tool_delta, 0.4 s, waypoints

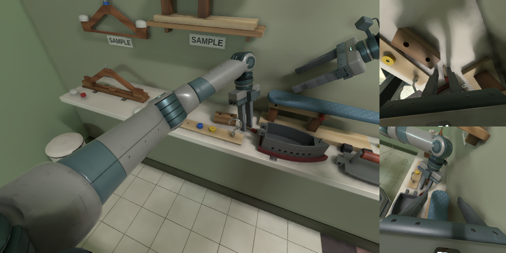R 381 284 582, -58 69 43, 41 -21 89, 96. L 236 487 565, 19 95 -25, 81 0 58, 28. Base. Camera 1322, 0 65 76, 100 0 0

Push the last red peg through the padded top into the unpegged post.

R500500500 L473499500501534500501 B500500500
